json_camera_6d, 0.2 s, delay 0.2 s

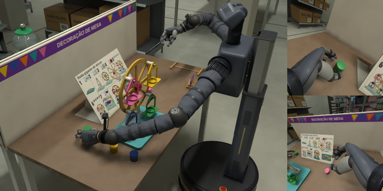R 135 -315 1847, -40 91 -8, -87 -35 34, 20, tips 15 29 124, 24 64 126, 6 64 125, -10 40 66, -21 39 59. L -289 186 1570, -23 -3 97, 97 -14 22, 53, tips 15 -13 125, 24 -81 126, 6 -81 125, -10 -40 66, -21 -39 60. Base. Camera 1049, 0 -84 -54
{"right": {"position": [0.135, -0.315, 1.847], "rotation": [-0.286, -0.207, -0.936, -0.872, -0.348, 0.344], "gripper": 0.020, "thumb": [0.015, 0.029, 0.124], "index": [0.024, 0.064, 0.126], "middle": [0.006, 0.064, 0.125], "ring": [-0.010, 0.040, 0.066], "little": [-0.021, 0.039, 0.059]}, "left": {"position": [-0.289, 0.186, 1.570], "rotation": [-0.127, -0.990, -0.064, 0.966, -0.139, 0.219], "gripper": 0.053, "thumb": [0.015, -0.013, 0.125], "index": [0.024, -0.081, 0.126], "middle": [0.006, -0.081, 0.125], "ring": [-0.010, -0.040, 0.066], "little": [-0.021, -0.039, 0.060]}, "base": [0.000, 0.000, 0.000]}

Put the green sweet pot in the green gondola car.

{"right": {"position": [0.135, -0.315, 1.847], "rotation": [-0.286, -0.207, -0.936, -0.872, -0.348, 0.344], "gripper": 0.020, "thumb": [0.015, 0.029, 0.125], "index": [0.024, 0.065, 0.126], "middle": [0.006, 0.064, 0.125], "ring": [-0.010, 0.040, 0.066], "little": [-0.021, 0.039, 0.059]}, "left": {"position": [-0.293, 0.186, 1.592], "rotation": [-0.128, -0.990, -0.064, 0.966, -0.139, 0.220], "gripper": 0.053, "thumb": [0.015, -0.013, 0.125], "index": [0.024, -0.081, 0.126], "middle": [0.006, -0.081, 0.125], "ring": [-0.010, -0.040, 0.066], "little": [-0.021, -0.039, 0.060]}, "base": [0.000, 0.000, 0.000]}
